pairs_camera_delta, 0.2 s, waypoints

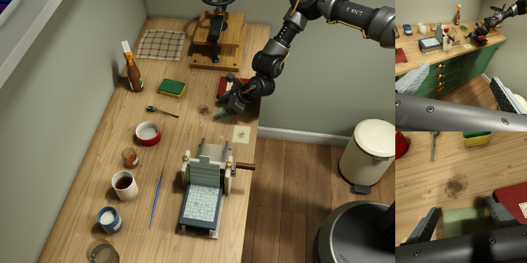R 84 -92 1355, -64 30 71, 23 -80 55, 84. L 473 235 704, -55 -33 77, 79 -50 35, 110. Camera 1068, -7 -59 -81

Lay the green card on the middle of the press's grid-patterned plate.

R: position x=-18 y=+2 z=+6 rotation rx=-1.2 ry=-0.3 rz=-2.2 grip=-40 | L: position x=+0 y=+0 z=+0
